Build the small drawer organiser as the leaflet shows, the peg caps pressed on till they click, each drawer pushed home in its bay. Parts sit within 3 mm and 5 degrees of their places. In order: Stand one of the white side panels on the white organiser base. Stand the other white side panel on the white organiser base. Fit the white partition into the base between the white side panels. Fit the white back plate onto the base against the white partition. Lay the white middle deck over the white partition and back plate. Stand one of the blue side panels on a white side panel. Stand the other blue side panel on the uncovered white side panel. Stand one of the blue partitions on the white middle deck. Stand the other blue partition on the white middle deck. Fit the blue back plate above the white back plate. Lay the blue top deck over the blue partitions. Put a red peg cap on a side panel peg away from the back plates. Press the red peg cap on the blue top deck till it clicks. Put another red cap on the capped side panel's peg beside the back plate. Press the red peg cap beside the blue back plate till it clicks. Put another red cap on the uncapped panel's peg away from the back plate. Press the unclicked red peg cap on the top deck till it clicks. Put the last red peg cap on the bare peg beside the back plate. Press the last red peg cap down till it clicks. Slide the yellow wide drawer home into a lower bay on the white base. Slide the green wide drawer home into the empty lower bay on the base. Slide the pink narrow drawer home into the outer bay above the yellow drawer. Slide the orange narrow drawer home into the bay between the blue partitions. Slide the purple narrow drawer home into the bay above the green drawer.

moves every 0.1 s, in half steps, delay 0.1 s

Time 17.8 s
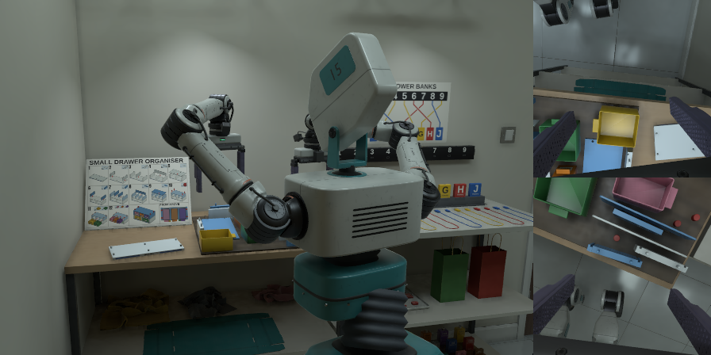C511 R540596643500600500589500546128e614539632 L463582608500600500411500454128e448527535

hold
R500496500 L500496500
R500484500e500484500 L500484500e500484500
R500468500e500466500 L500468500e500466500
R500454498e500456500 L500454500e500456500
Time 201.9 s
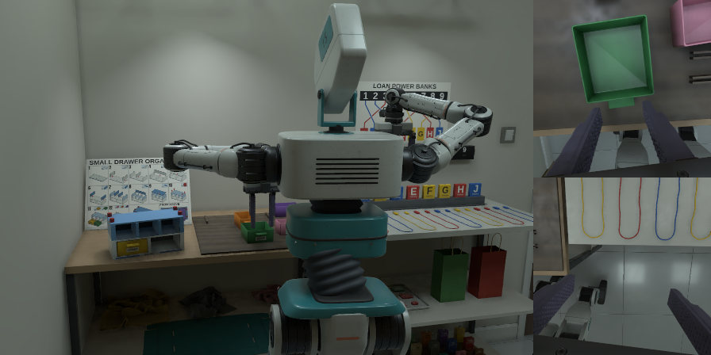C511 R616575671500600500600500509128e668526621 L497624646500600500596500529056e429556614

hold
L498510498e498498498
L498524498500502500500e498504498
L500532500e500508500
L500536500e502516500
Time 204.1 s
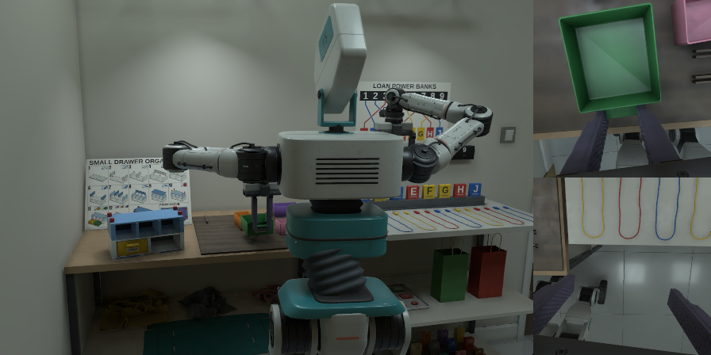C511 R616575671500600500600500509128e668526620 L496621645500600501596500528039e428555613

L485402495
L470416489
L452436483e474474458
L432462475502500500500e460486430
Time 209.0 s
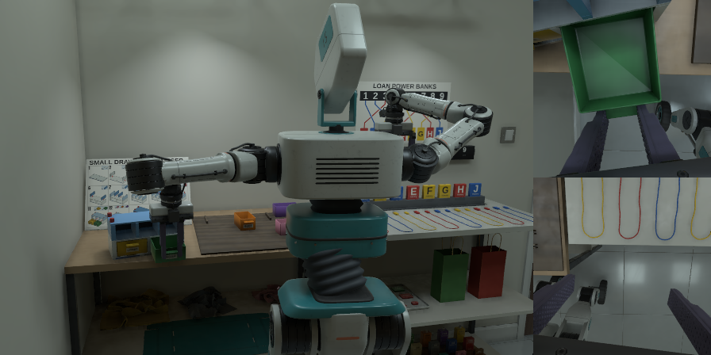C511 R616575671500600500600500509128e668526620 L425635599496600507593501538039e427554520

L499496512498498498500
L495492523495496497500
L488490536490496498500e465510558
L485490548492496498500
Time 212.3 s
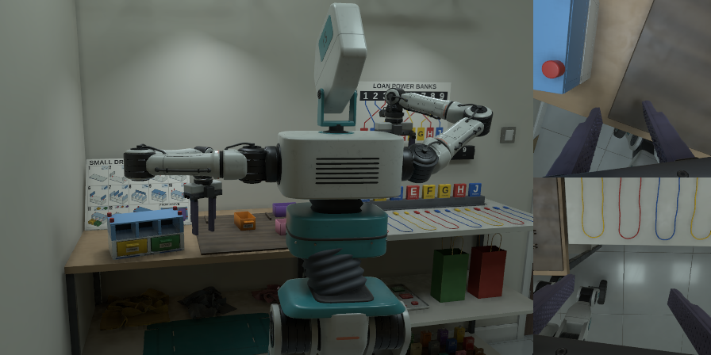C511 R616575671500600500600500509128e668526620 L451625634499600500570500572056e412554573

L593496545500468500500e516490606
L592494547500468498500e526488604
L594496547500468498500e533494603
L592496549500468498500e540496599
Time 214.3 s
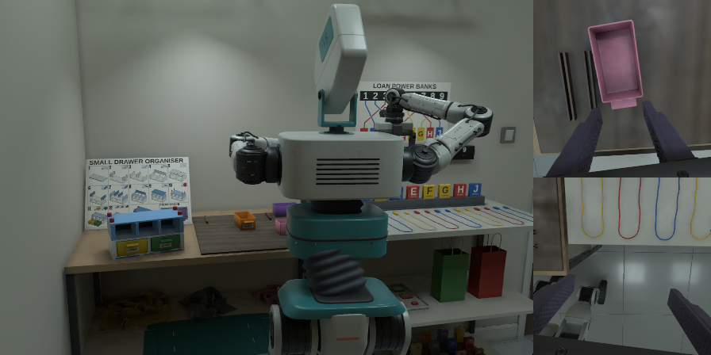C511 R616575671500600500600500509128e668526621 L541623687500600499469501595056e480553644

hold
hold
L500510500
L500524500
L500534500
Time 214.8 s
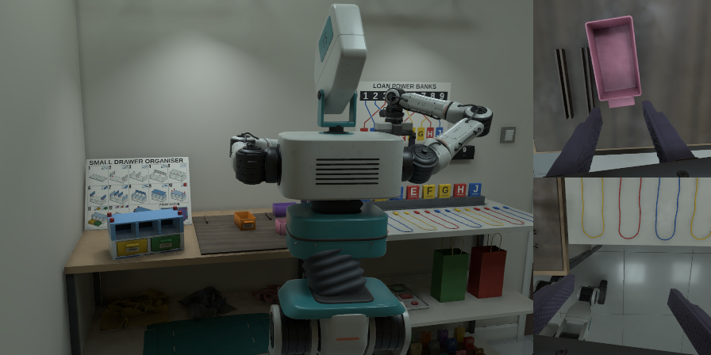C511 R616575671500600500600500509128e668526621 L541625687500600500469500595056e479554644

L500536500
L502534500
L500526502
L500514500
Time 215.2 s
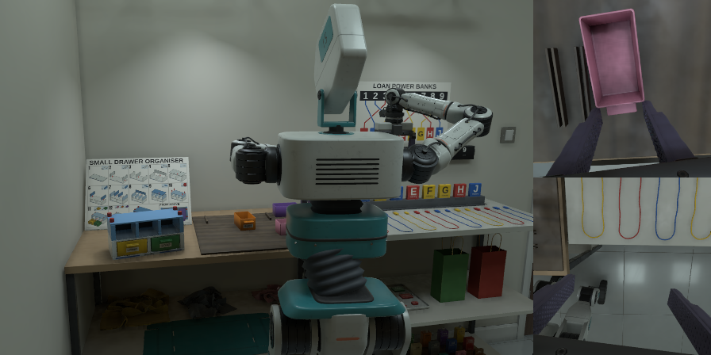C511 R616575671500600500600500509128e668526621 L541632687500600500469500595056e480557644

hold
hold
L500500500500500500460
L500500500500500500460
L500500500500500500460
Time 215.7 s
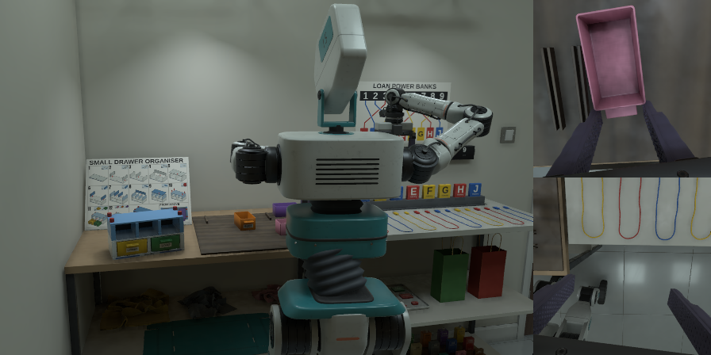C511 R616575671500600500600500509128e668526621 L541634687500600500469500595056e480558644

L500500500500500500460
L500500500500500500490
L500500500500500500490
L500498500500500500490
L500484500
L497466497500502500500
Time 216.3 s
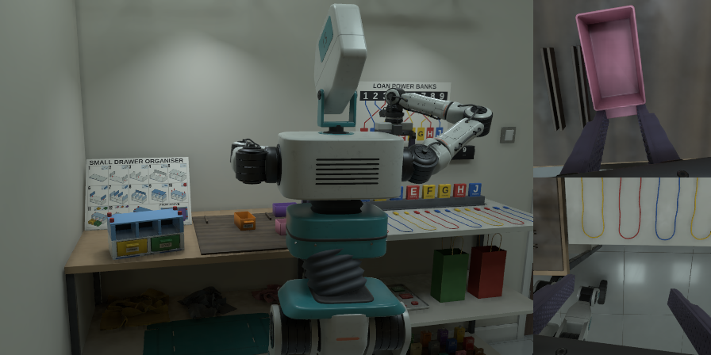C511 R616575671500600500600500509128e668526621 L541633687500600500469500595039e480557644

L479446483500506500500
L458436468500510502500
L440442454500516502500
L428454443498520502500
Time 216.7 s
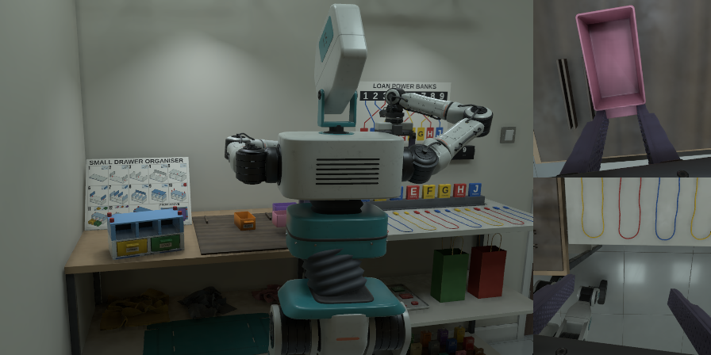C511 R616575671500600500600500509128e668526621 L535621682500600501475499597039e469550641

L421462438498520502500
L418466435497520503500
L416472435497522503500
L416476435497522503500
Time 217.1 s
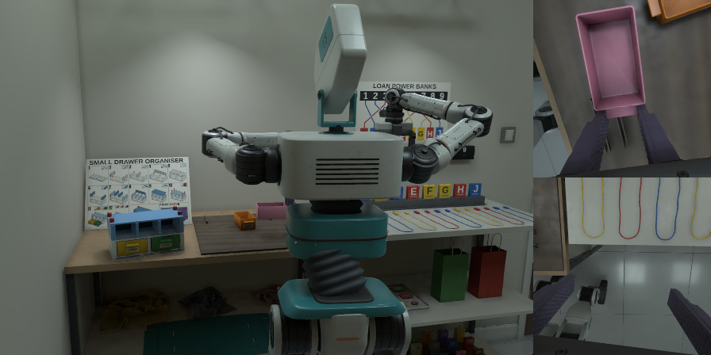C511 R616575671500600500600500509128e668526621 L520614671499600501488499599039e454547635

L416478435498522502500
L416478435498522502500
L416480435497522503500
L416480435499522504500
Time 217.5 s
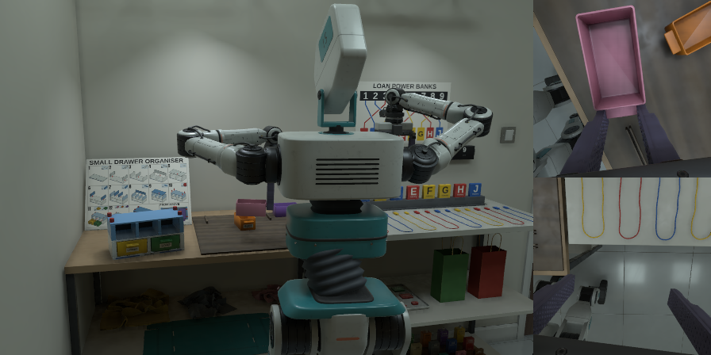C511 R616575671500600500600500509128e668526621 L502609657498600501505499600039e436546622

L416480435500522502500
L414480434498522502500e443500406
L416480435497522503500e448502401
L416480435499522504500e456510394
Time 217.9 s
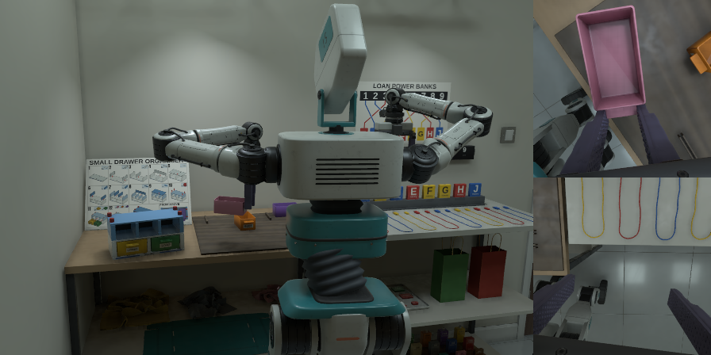C511 R616575671500600500600500509128e668526620 L481604641497600502523499597039e419546597

L416482435500522502500e464516386
L416480435498522502500
L416480435497522503500
L416480435499522504500
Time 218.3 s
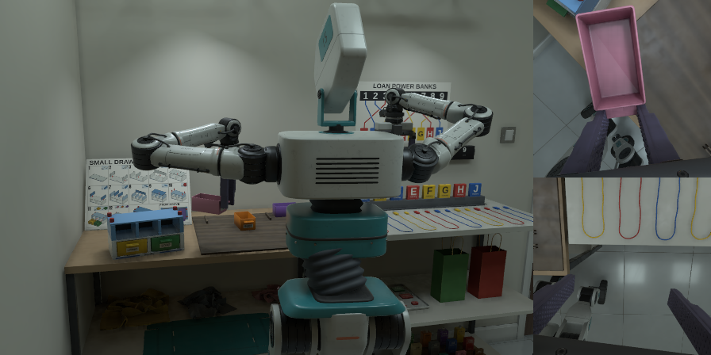C511 R616575671500600500600500509128e669526620 L463600627497600503539499592039e412550571

L416480435500522502500
L416480437500522502500
L418482437500522502500
L418486437500522502500
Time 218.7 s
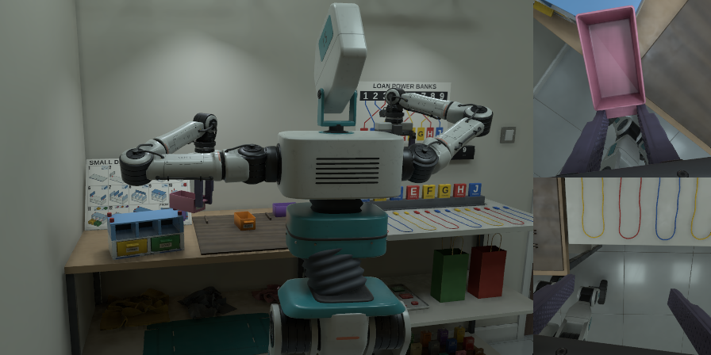C511 R616575671500600500600500509128e669526620 L444595613496600504554499584039e415557546

L420490437499522504500e535506403
L420494437501522504500e546482404
L421502440502520502500e552470405
L423510442502520502500e557462416
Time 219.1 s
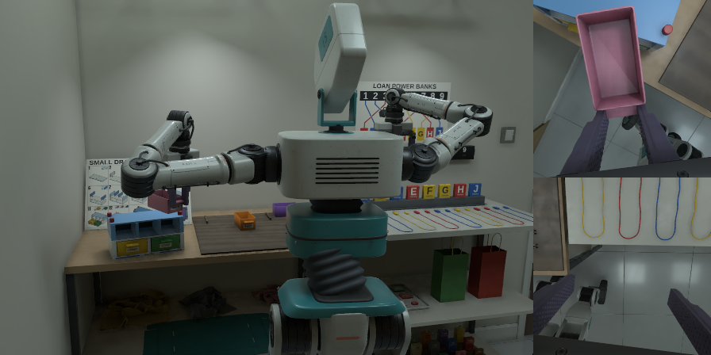C511 R616575671500600500600500509128e668526620 L427594599496600505567499574039e425555524

L428522445502520502500e556456430
L433534449500518502500e549464445
L442550457499516504500
L454562465502514502500
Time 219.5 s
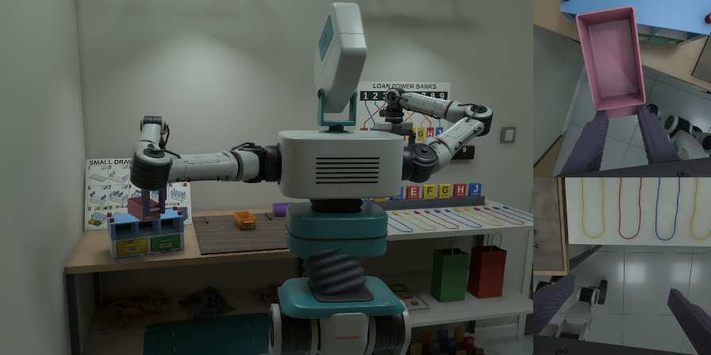C511 R616575671500600500600500509128e669526621 L411600587496600506577499564039e435548512

L466570476502510502500
L479574483
L490562492500502502500e505512495
L497544497e503512497
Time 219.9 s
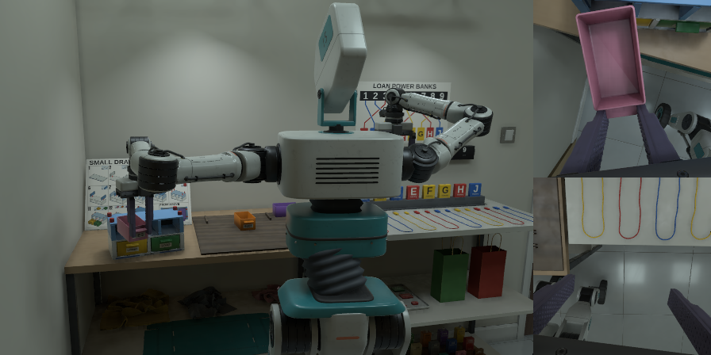C511 R616575671500600500600500509128e669526620 L405615582496600506580500559039e438551509

L500524500
hold
hold
hold
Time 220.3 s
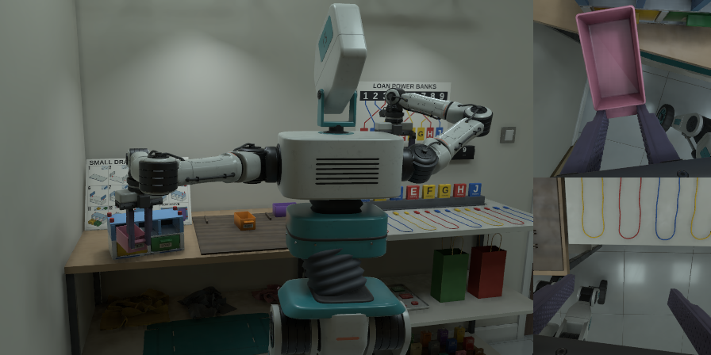C511 R616575671500600500600500509128e668526621 L405620582495600506581500559039e438551509

L499500504
L496500509
L495500511
L495502511502500500500
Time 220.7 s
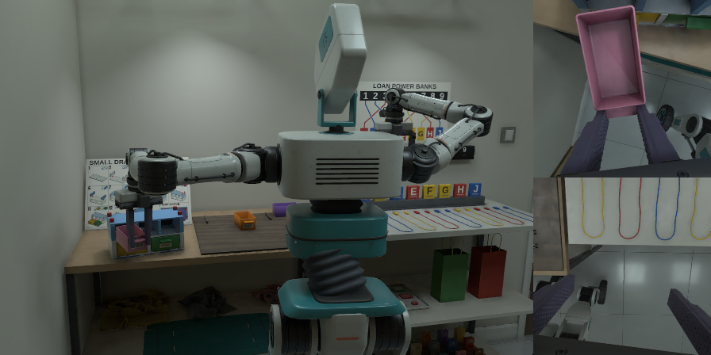C511 R616575671500600500600500509128e668526621 L404620584495600506581500559039e437551510

L495504511
L494504511
L494504511
L494502511
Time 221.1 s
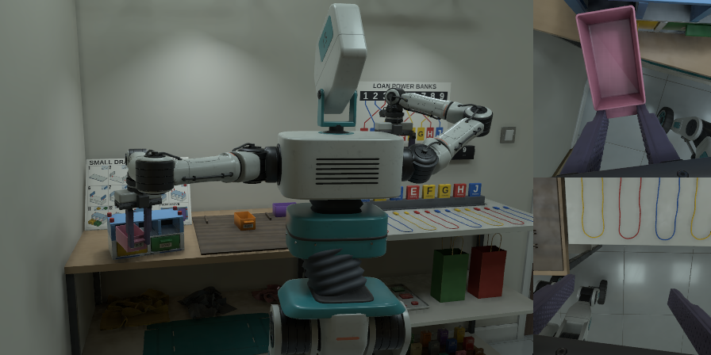C511 R616575671500600500600500509128e668526621 L403621586495600507581500559039e435551511

L500500508500502500500
L505500505500504500500
L496500499500512500500
L482500496500520500500
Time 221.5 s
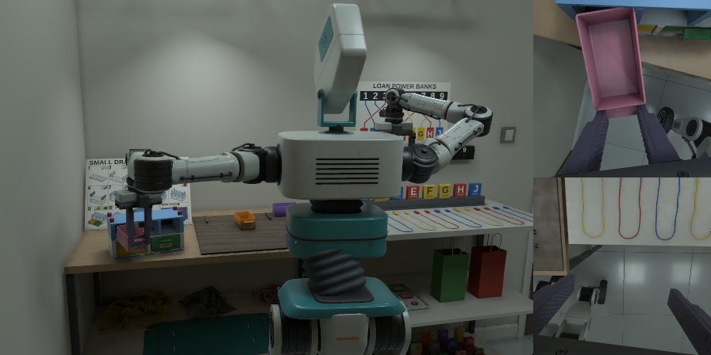C511 R616575671500600500600500509128e668526621 L402621587495600507583500556039e434551513

L480498500500518500500
L485498505500512500500
L491498504
L498498502
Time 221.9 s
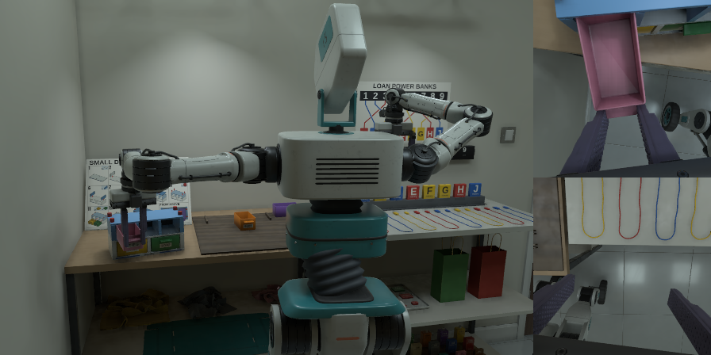C511 R616575671500600500600500509128e668526621 L399621587497600507588499547039e433551514

Le500506500
hold
hold
L492496507496504499500
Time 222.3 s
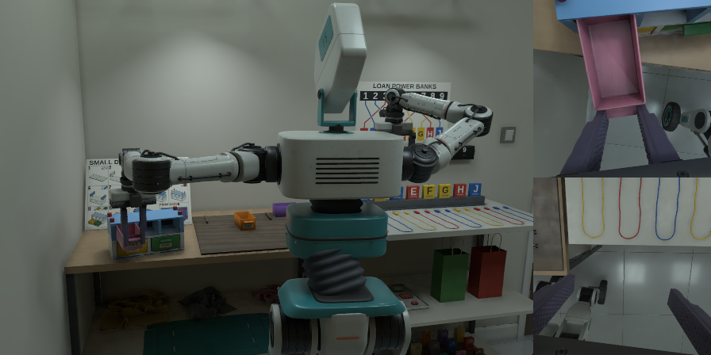C511 R616575671500600500600500509128e668526621 L399620587496600507588500547039e433552514

L482490517493508496500
L476490527491508496500
L471490539491506496500
L470494555494504499500
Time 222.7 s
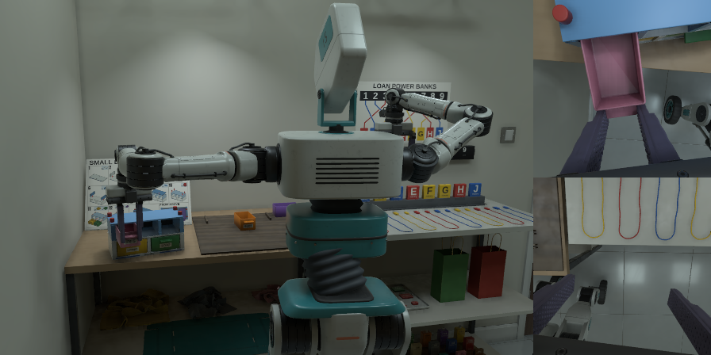C511 R616575671500600500600500509128e668526621 L394618593500600501590500543039e425550524

L467498566e461510565
L470498563
L474498554
L482500537
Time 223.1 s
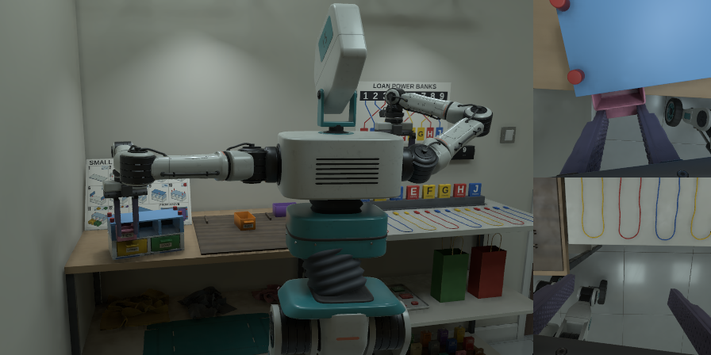C511 R616575671500600500600500509128e668526621 L388618606500600500591500542039e418552538

L489500522
L496500509
hold
hold
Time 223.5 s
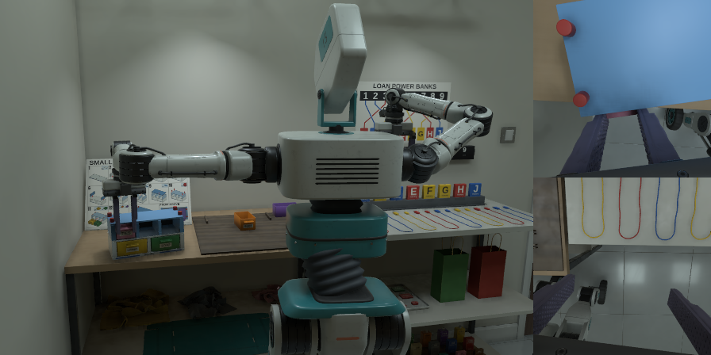C511 R616575671500600500600500509128e668526621 L386618609500600500591500542039e417552540

hold
L500500500500500500513
hold
hold
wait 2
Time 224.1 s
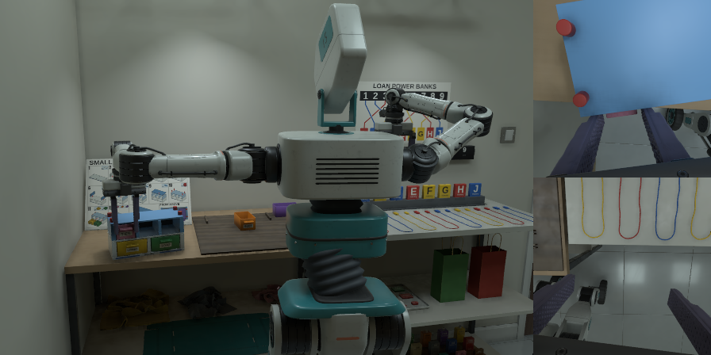C511 R616575671500600500600500509128e668526621 L386618609500600500591500542052e417552540

hold
L503494495
L507484485
L514476485500500500504
L520472494
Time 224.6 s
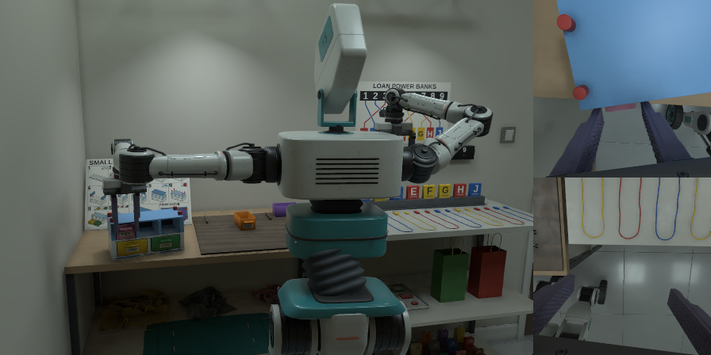C511 R616575671500600500600500509128e668526621 L388615607499600500591500542052e418551538

L541478511
L571492524500502498500
L590500530500504500500
L598502532e495504513
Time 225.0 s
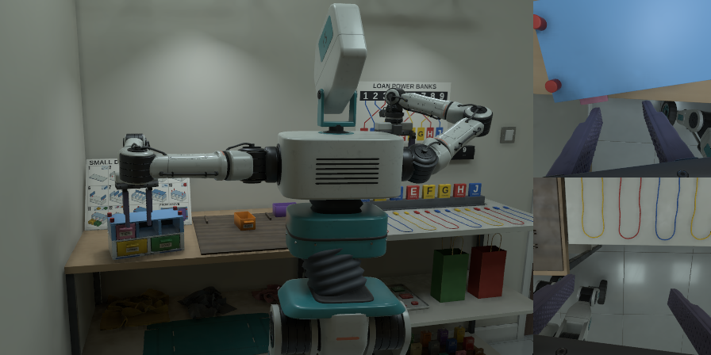C511 R616575671500600500600500509128e668526621 L402612611499600501591501541056e418551537

L599504534500502498500e491508523
L598504538500502498500e487510532
L598506540500504498500
L597506542
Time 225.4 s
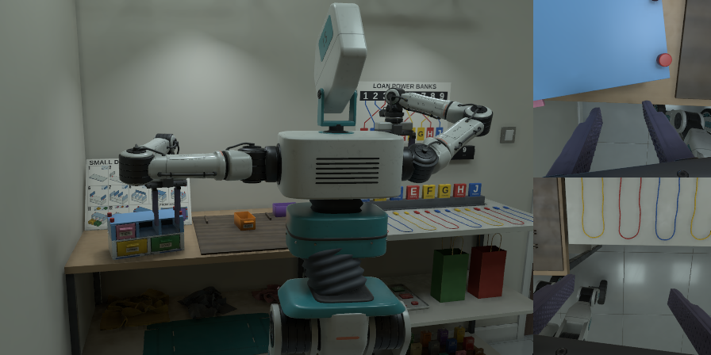C511 R616575671500600500600500509128e668526621 L423613619499600501592501539056e416552544

L594504547500502498500
L591504553500502498500
L588504558500502498500
L582504563500504498500
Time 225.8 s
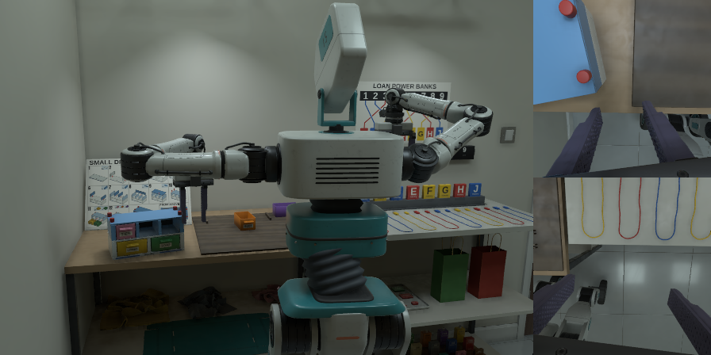C511 R616575671500600500600500509128e668526621 L444614630499600500593500537056e412553562

L579506568
L574506574500502500500
L569504579500502500500
L564502582500504498500
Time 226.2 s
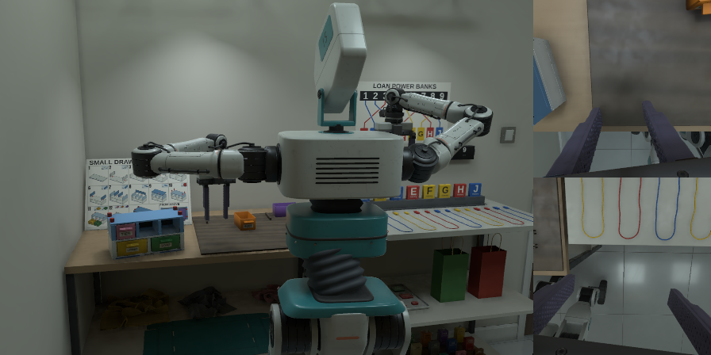C511 R616575671500600500600500509128e668526621 L458615644499600500594501535056e413555581

L559504585
L556504588502502500500e544500598
L554504590502502500500e546496588
L554504592502504500500
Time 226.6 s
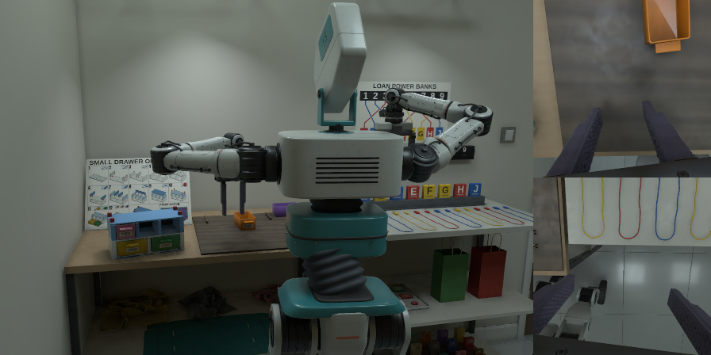C511 R616575671500600500600500509128e669526621 L473616665500600499594500534056e424556608

L551508587
L548516582502502498500
L535526563502502498500
L519534535
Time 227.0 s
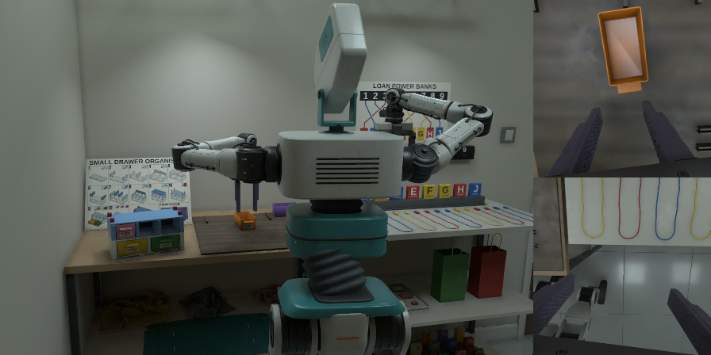C511 R616575671500600500600500509128e668526621 L483619681500600499595500532056e435557621

L505528513
L500514502
hold
hold
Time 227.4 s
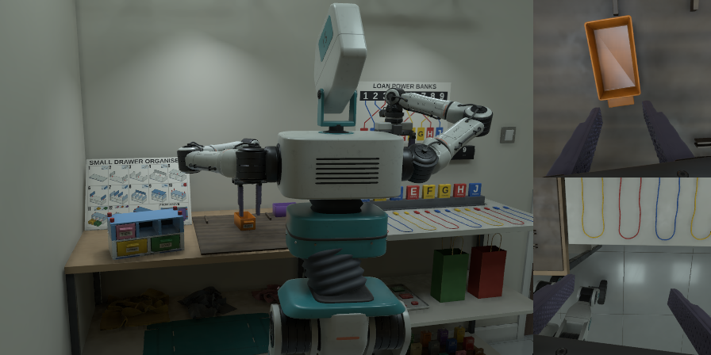C511 R616575671500600500600500509128e668526621 L484623683500600500595500531056e438559624

hold
L498512502
L498524502
L500534500
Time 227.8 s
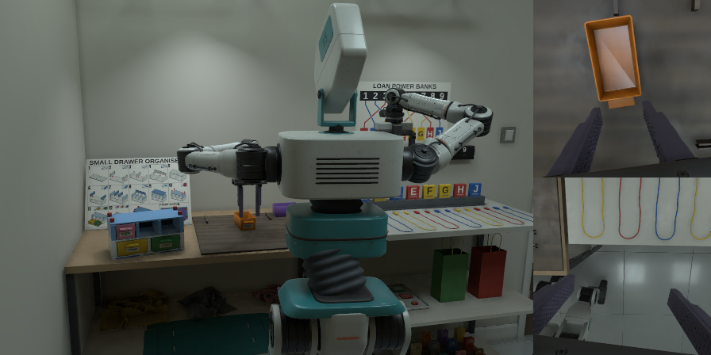C511 R616575671500600500600500509128e668526621 L484626684500600500595500531056e438560624

L500536500
L500534500
L500526500
L500516500
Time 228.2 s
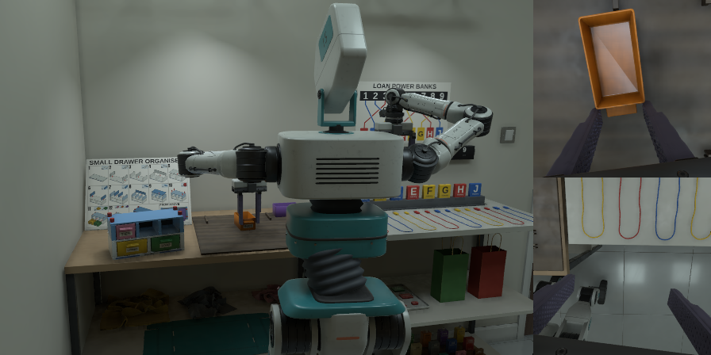C511 R616575671500600500600500509128e668526621 L484632684500600500595500531056e438563624

hold
hold
L500498500500500500460
L500498500500500500460
L500500500500500500460
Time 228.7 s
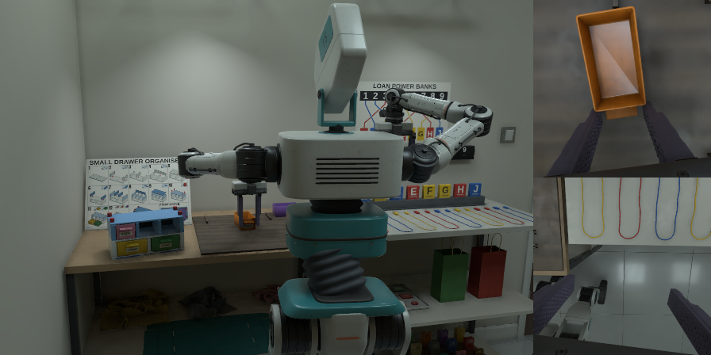C511 R616575671500600500600500509128e668526621 L484634684500600500595500531054e438564624

L500500500500500500460
L500498500500500500490
L500484500500500500490
L499464496500500500490
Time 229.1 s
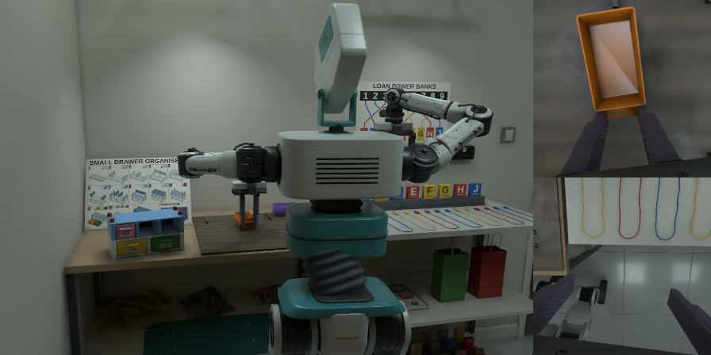C511 R616575671500600500600500509128e668526621 L484634684500600500595500531039e438564624

L488442481502498500500
L476428462502496500500
L461430442500494500500
L453444426500494500500
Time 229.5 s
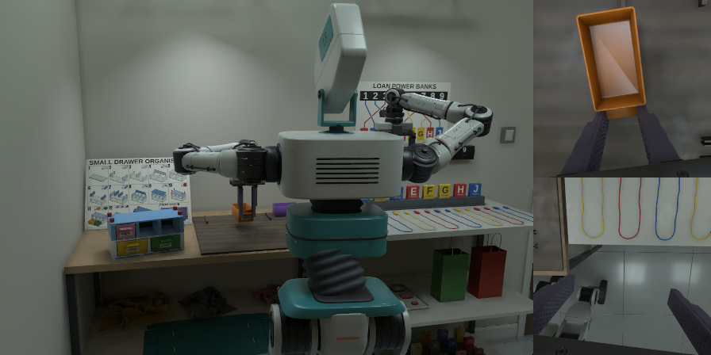C511 R616575671500600500600500509128e668526621 L481622679500600501594500533039e434559620

L446454419500492500500
L443460414500492502500
L444466412500492502500
L444470412500492500500
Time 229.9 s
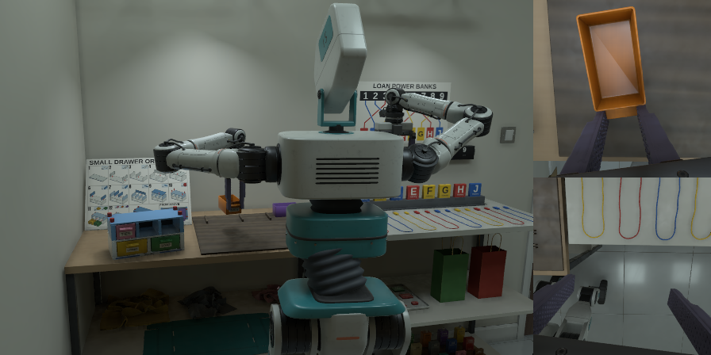C511 R616575671500600500600500509128e668526621 L468610660499600503592500539039e419555599

L442470411500492500500
L442470411500492502500
L442470411500492502500
L442470411500490502500
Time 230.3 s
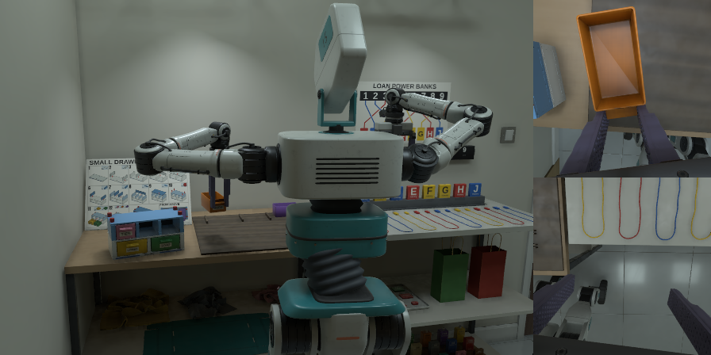C511 R616575671500600500600500509128e668526621 L457604644499600504590499543039e414553582

L442470411500490500500
L442470411500492500500
L442470411500492502500e514508390
L444472412500492502500e521512394
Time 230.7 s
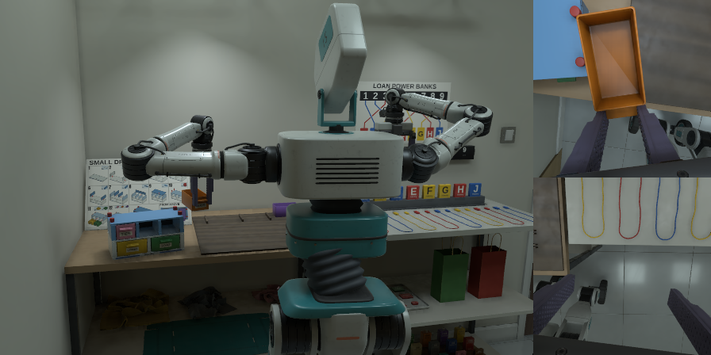C511 R616575671500600500600500509128e668526621 L443597622498600505587499550039e414553551

L443482414502492500500e534508393
Re500496500 L443494416502492500500e548488384
L446512419500492502500e562464387
L453530426500492502500e570456397
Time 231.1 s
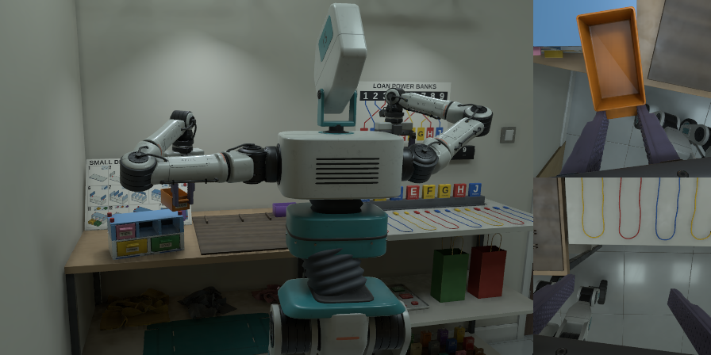C511 R616575671500600500600500509128e668526621 L432594606497600507584499555039e420553532

L461550442502494502500e562476421
L470568459502496502500
L479578473
L487578483
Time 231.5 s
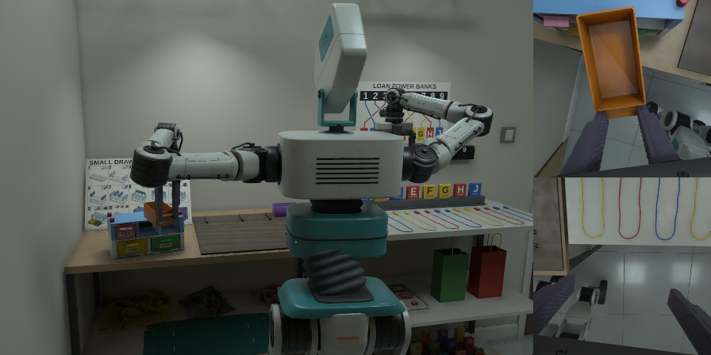C511 R616575671500600500600500509128e668526620 L423607592496600507581499559039e435548512

L495564493
L498546498e503506495
L498524498e503508497
L500506500
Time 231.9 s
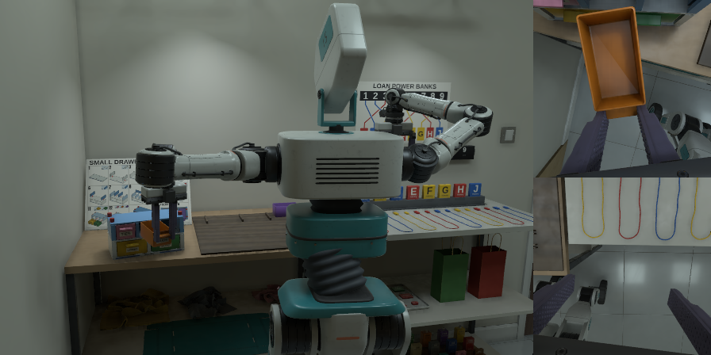C511 R616575671500600500600500509128e668526620 L422619590496600507581500559039e436548511

hold
hold
L497502505
L494502511
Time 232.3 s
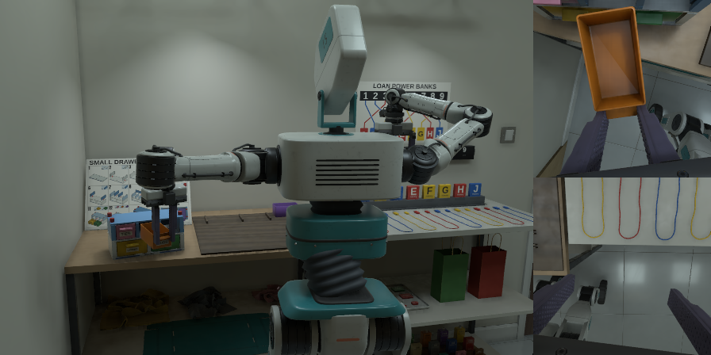C511 R616575671500600500600500509128e668526620 L422619590495600507581500559039e436548511

L493502513
L495502511
L495504511502498502500
L494506511
